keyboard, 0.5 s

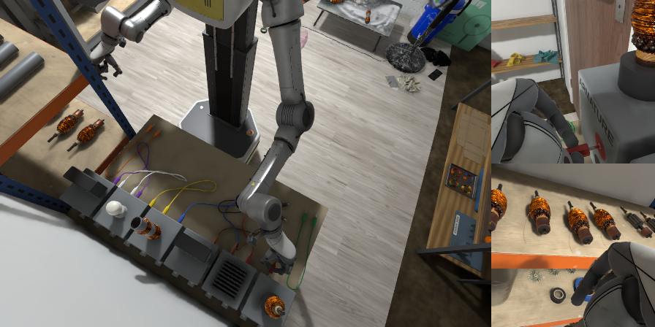R -509 873 756, 9 98 -19, -90 0 -44, 13, tips 16 30 122, 18 72 124, 7 47 80, -11 44 71. L 152 846 2, -23 87 -45, -89 0 45, 0, tips 18 -40 122, 19 -62 124, 7 -48 67, -11 -47 60. Base. Camera 1720, 7 92 39, 100 -8 0

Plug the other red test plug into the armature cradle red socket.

L> a1 f1 s3 thumb 1 -3 -1 index 1 3 -3
